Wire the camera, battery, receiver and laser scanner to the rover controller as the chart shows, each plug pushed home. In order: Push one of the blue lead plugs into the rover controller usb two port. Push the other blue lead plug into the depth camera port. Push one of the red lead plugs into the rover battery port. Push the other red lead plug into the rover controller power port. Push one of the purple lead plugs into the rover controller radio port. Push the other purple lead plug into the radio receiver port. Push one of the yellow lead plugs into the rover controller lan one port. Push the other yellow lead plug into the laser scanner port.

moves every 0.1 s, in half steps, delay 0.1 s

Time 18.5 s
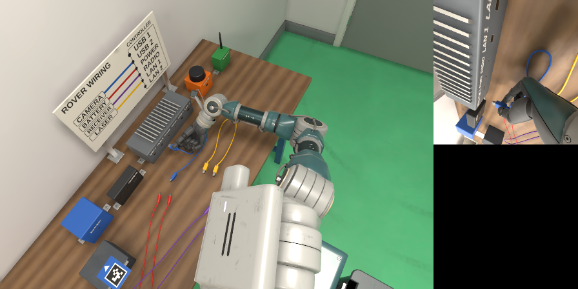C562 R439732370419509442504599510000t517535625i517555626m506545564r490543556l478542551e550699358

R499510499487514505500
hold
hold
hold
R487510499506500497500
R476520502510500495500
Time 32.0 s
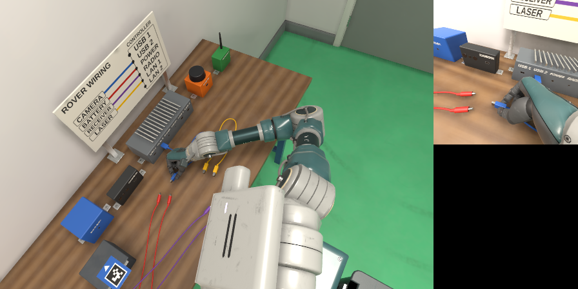C562 R435746349475589461416500554000t517535625i518554626m507543569r490540562l479539555e549692364

R501502499t500519494i502483493m500500497l500500498
R501492499t500520493i502482492m500500497r500501497l500501498
R500478497501500499500i501481492m500500497
R498456496499502499500t500517494i500483493m500501498l500501499
R497444494496506496500t502511496i497489495m500501498r499501499l500501499
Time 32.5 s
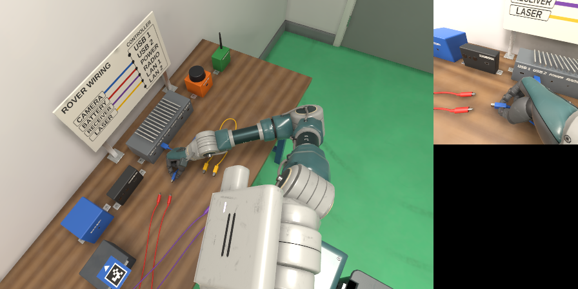C562 R435744349476589461416500554000t515536625i522554626m507543565r491541557l479541552e549691365

R490456488487520485500t506509497i495491496m500501499
R480472484477532475500r499502499
R474484481469538471500t506511497
R474486481468542470500t504514496i501488496
R477488481467542471500t503512497i502490497e437528488
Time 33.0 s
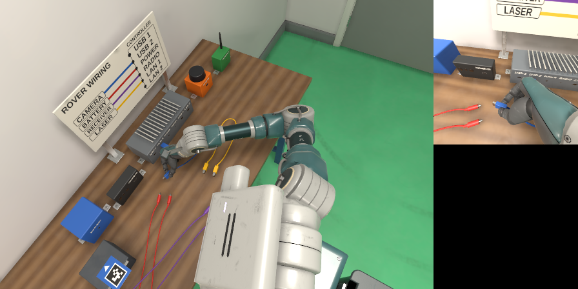C562 R431734347480586452431522569000t516534625i516554626m507545563r490543556l478542551e541693365

R478488480464542474500t502513496i502488496e443526488
R480490481461542477500t502510497i502489496e451520487
R480488481460540482500e458518486
R480488481460540484500
R481490479459542489500t501510497
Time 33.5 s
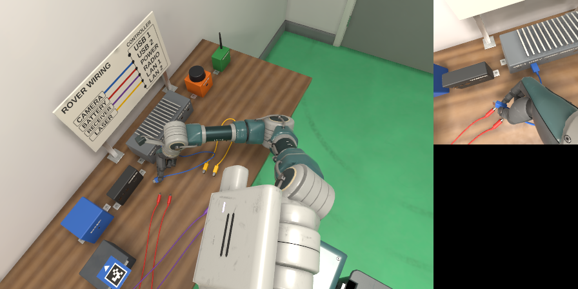C562 R426731342476573436466556576000t517535625i516555626m507545563r490543556l478542551e526699362

R481492479459542491500
R482494478457542496500
R484496482456542500500
R487502485456540503500
R488512489456540506500
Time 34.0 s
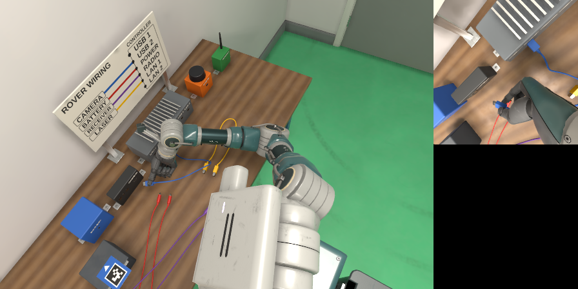C562 R419728336450544425500586551000t517535625i516555626m507545563r490543556l478542551e523705357

R490522493458542510500e531544455
R493530499458544513500
R494534500459542514500t502511497m500500501
R496530499466534512500t501510497
R496522499478526509500
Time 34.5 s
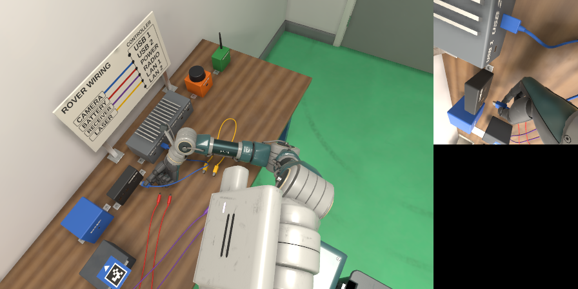C562 R415733335421511440504599513000t517535625i516555626m507545563r490543556l478542551e532716345

R499512499487514505500
Rt502510497
hold
hold
R491506497507508498500
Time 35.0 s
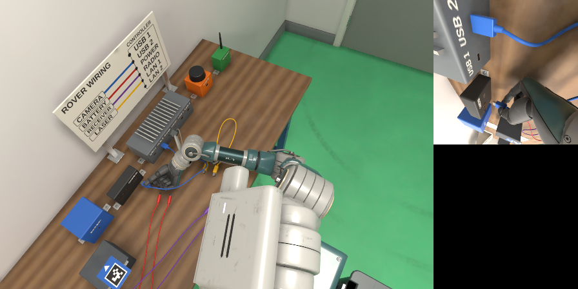C562 R414736336414501449501600501000t517535625i516555626m507545564r490543556l478542551e535720340

R483512498514514497500
R482510499514512497500t501511497
R486506500510508498500t501510497
R489502503
R492500503501502499500
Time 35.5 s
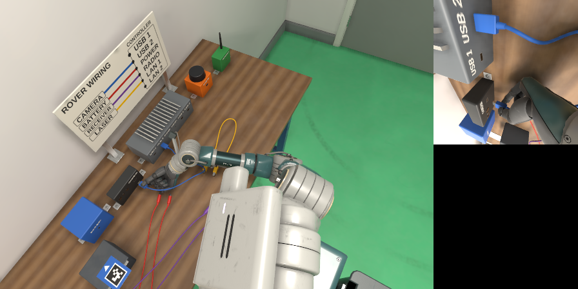C562 R411738337410507456503599510000t516535625i516555626m507545564r490543556l478542551e533721338

R492500503
R492500503
hold
hold
hold
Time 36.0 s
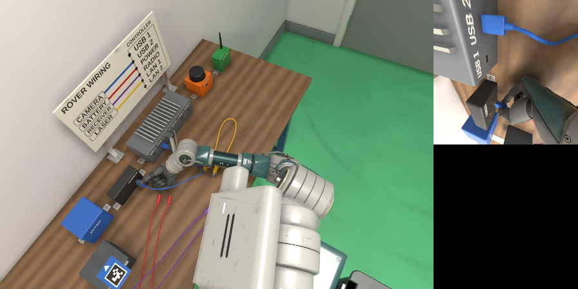C562 R409739338410508457504599510000t516535625i516555626m507545564r490543556l478542551e530721338

R499498499
R497498500
R493498502
R493498502
R493498502
R494500503
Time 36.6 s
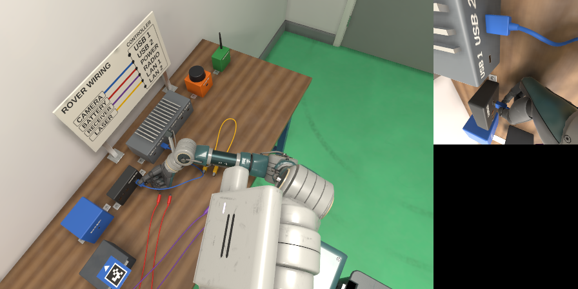C562 R407739339410508457504599510000t516535625i516555626m507545564r490543556l478542551e529720339

Rt502511497
R497498500t503513496i502487495m500500499
Rt503515496i502486495
Rt504516495i503484494
Rt505521493i504480492
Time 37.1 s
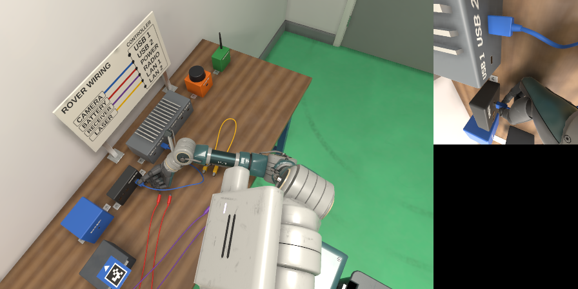C562 R407739339410508457504599510000t515535625i516555626m507545563r490543556l478542551e528720339

R494496500t506528488i506471486
R492496503t505529487i506470485
R490496505
R487494505t506529487
hold
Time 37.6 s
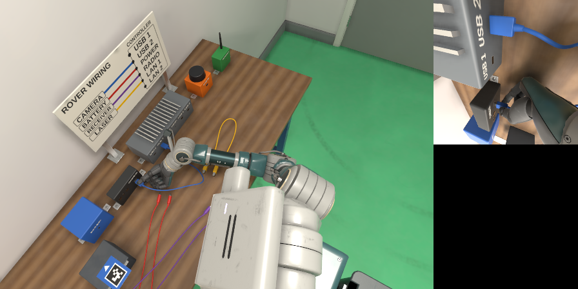C562 R407739339410508457505599510000t514537624i516555626m507545563r490543556l478542551e528720339

hold
Rt507527488
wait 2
R492490503
R490488505
R489488506t508527488
R486488506
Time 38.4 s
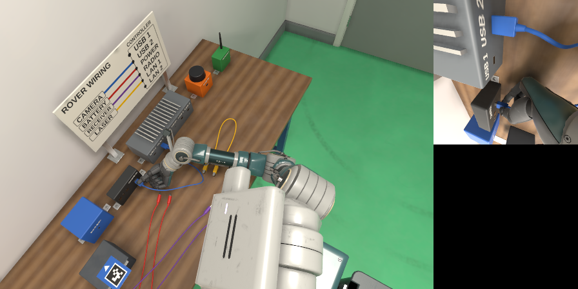C562 R406739340410509457505599510000t514537624i516556626m507545563r490543556l478542551e527720340

R485488508
R485490508
R487492505
hold
hold
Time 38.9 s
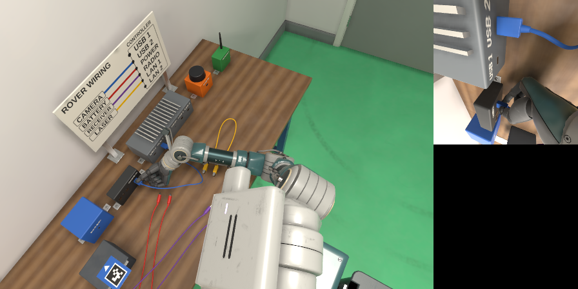C562 R405738340410509457505599510000t516537624i516556626m507545563r490543556l478542551e526719340

hold
R493494502
R499496499
R504496496e507506493
R505498494
R505498494501500501500
Rt503521492i504476489
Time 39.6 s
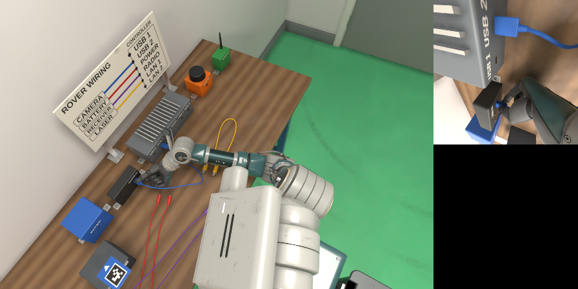C562 R406738340410508457504599510000t517537624i516555626m507545563r490543556l478542551e527720339

Rt501507498i501492497
Rt499500500i499500500
Rt499499500i499501500
Rt500498500i500501500
Rt500498499i500501499
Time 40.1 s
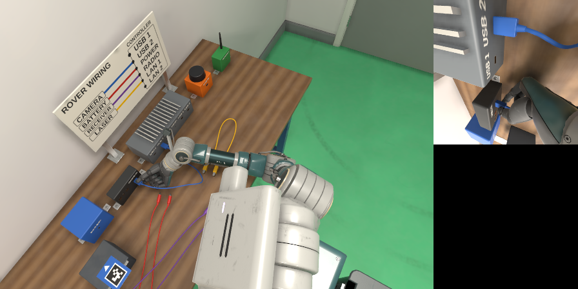C562 R406738340410508457504599511001t517535625i516558627m507545563r490543556l478542551e528720339

Rt499495500i499506499m500500502r500499501l500499501
Rt499494500i499508498r500500503l500499504
Rt498497500i499506499m500499507r500499504l500499503
Ri500501500m500499504r501497504l501499505
Rm500498505r500498504l501499504
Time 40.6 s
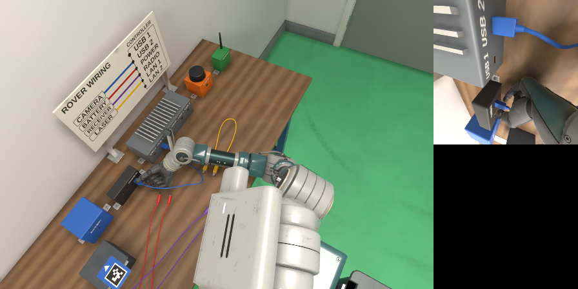C562 R406738340410508457504599511010t516530624i515566625m507544568r490542560l478540554e528720339

Rm500499504r500498503l501499504
Rr500500502l500500502
Rm499500502r500500502
Rm499501502l500500501
R504498498r500500502
R516494504
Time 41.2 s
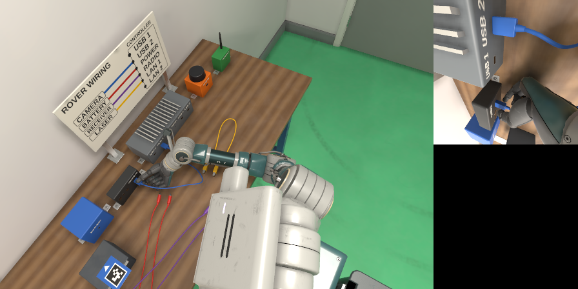C562 R406738340410508457504599511009t515530624i515564625m506543573r490540565l478539559e528720339

R529490510r500501501
R531482510506500497500
R526468505511498491500
R518444498521494484500
R515426492529492478500
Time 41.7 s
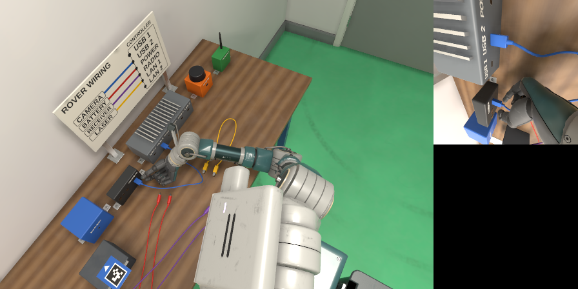C562 R413733342411515457508598516009t515530624i515564626m506543574r490540566l478539560e532718342

R514420491532492475500e456460547
R512424490529492475500
R508438491523494481500
R505458494517496488500
R504478496508498494500
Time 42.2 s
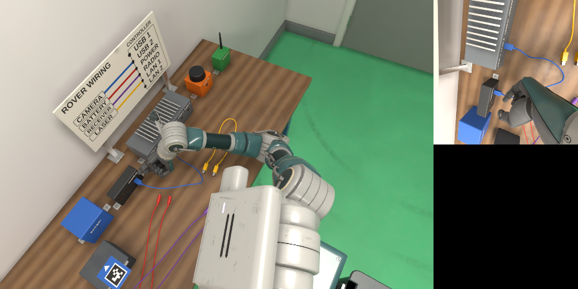C562 R416715341419542459525588540009t515530624i515564626m506543574r490540566l478539560e523708353

hold
hold
R500500497500500500500
hold
R500498497
hold
R498498496
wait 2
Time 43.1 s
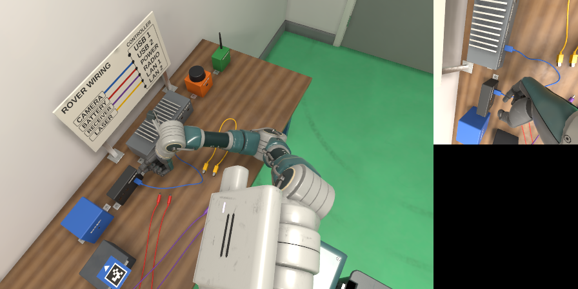C562 R416714341420544459526587542009t515530624i515564626m506543574r490540566l478539560e520707355

hold
Rt500499500i500502500
Rt500490502i499512502
Rt500475502i499527501
Rt500466500i500534499
Rt500469497i501527496
hold
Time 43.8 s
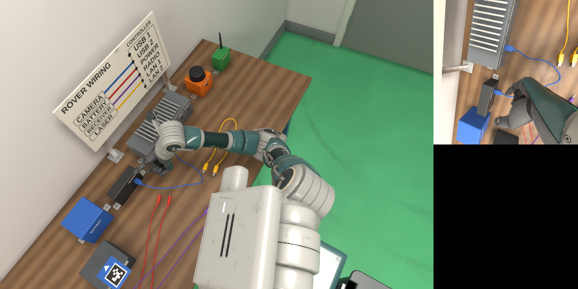C562 R416714341420544459526587542046t515506627i514592627m506543574r490540566l478539560e520707355

hold
hold
hold
hold
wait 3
R501506487508510491500t500507501i500499500
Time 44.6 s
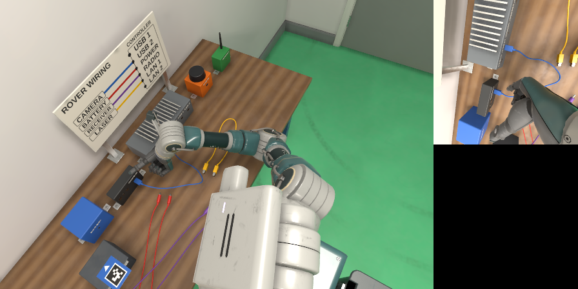C562 R416714341420544459526587542069t515488623i516601625m506543574r490540566l478539560e520707355

R502516477514522483500t500512501i500493500
R502522466519530474500t500514500i500491500e449486502
R500528462523536470500t500512495i500493498e433466514
R500528462524540468500t500512489i500491490e418456514
R502530463521540465500t500512484i500488482e410456503
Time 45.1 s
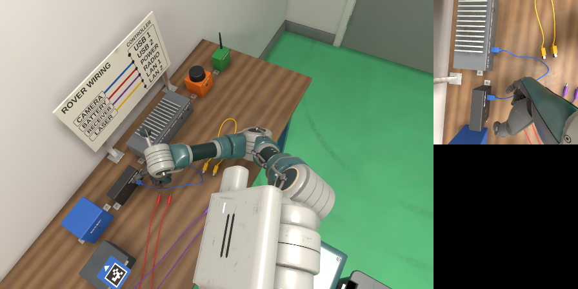C562 R416720335424564487553572546045t515506621i516589625m506543574r490540566l478539560e510704355

R503528462517540461500t501510488i501490485e402442502
R502528460514540461500t501511493i501490492e397412508
R502528463510540460500t501509497i501490498e397396502
R502528466507542460500t500505499i500495500e403408483
R503526465503542459500t500501500i501495500e415434465
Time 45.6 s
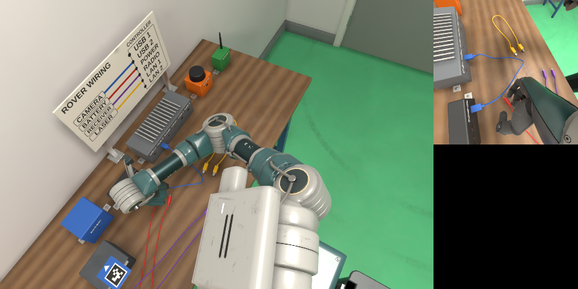C562 R418728327452585522586541528019t517523606i517570608m506543574r490540566l478539560e484685356

R502526463500542459500e425454452
R500526465496540461500e433466446
R499526466494538462500t501503500e443476444
R499520472495532470500t501504500e456486451
R501514479497522480500t500500499i500498499e469492463
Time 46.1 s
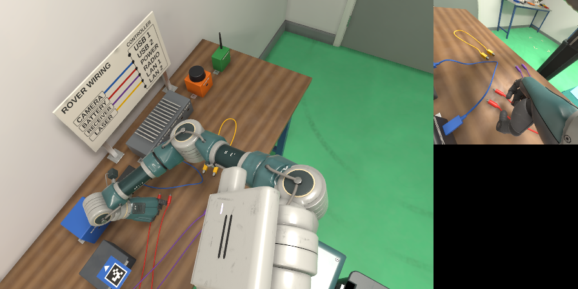C562 R419736319496595532599507493015t517525607i518567608m506543574r490540566l478539560e464672344

R502506489497512489500t500503498i501494498m500500498r500500498l501500498
R501502496t500500499i500499500m500500501r500499500l501500500
Rt500504499i500498499m500500499r500500499l500500499
Rt500500501i499503501m500500501r500500501l500500501
hold
hold
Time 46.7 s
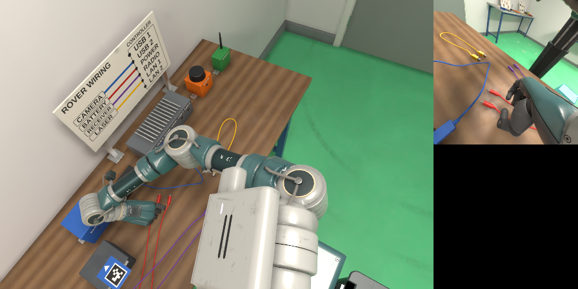C562 R420737317505595530599500485010t517529605i518564607m506543573r490540565l479539559e460671339

R503500497
R504502498
hold
hold
hold
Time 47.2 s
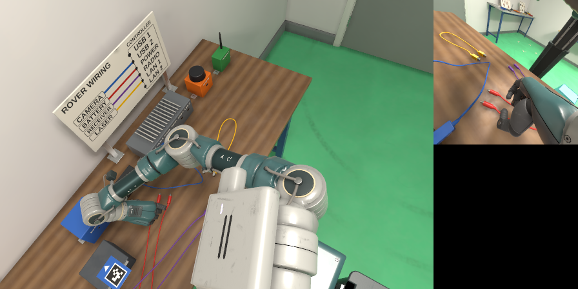C562 R420738318505595530599500485012t517528606i517566608m506543574r490540566l479539560e461672339

R502510516500500492500
R504524531498500484500e490498485
R504532537497500483500e484496479
R501530534498500484500e488500475
R502526521e488506478
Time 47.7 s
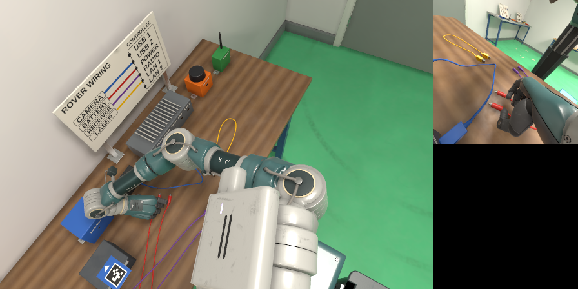C562 R421743324515595529598489485012t517528606i517566608m506543574r490540566l479539560e459671337

R503524508500498497500e491508483
R503522500e492506485
R501522499500500500500e489506482
R501514499
hold
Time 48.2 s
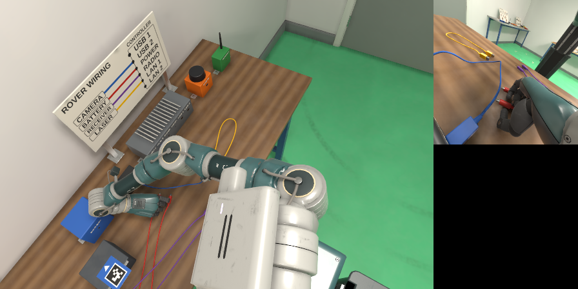C562 R421749327518594529598486486011t517528605i517566607m506543574r490540566l479539560e457673332

hold
R503504497
R503502497t500501501i500498500
Rt500504501i501496501
hold
